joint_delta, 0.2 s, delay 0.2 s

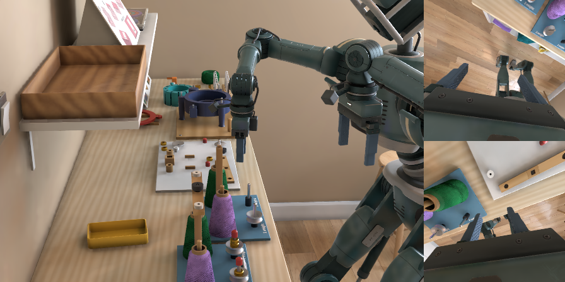R joints 102 46 -106 114 -85 80 -91, 415 -178 118, 1 0 -100, -40 -92 -1, 55. L joints 127 71 -93 125 -61 109 -122, 307 286 301, 0 0 -100, 0 -100 0, 110. Torso joints 338. Base. Camera 962 1451 830, -25 -90 -36, -96 27 0

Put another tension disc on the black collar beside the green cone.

R507673470527469508463500 L501499501499501501501500 T499 B500500500
